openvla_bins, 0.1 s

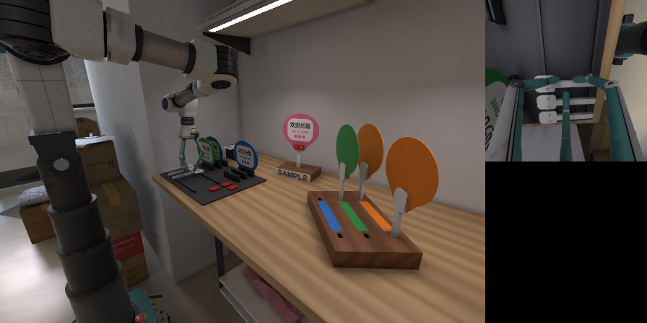R -246 35 1031, -3 97 26, -98 2 -17, 33, tips 0 -23 199, 20 11 200, -20 11 200. Base. Camera 1209, -4 -95 -31

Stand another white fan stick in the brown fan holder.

129 131 129 128 128 128 48 128 128 128 128 128 128 128 128 128 128 128 128
